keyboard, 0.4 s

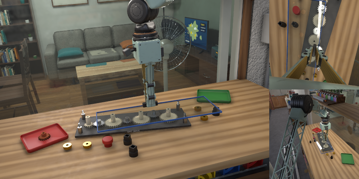R 31 398 897, 2 100 -1, -17 1 99, 13. Base. Camera 495, -3 36 93, 100 7 0

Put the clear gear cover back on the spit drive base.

> a66 w40 e4 x13
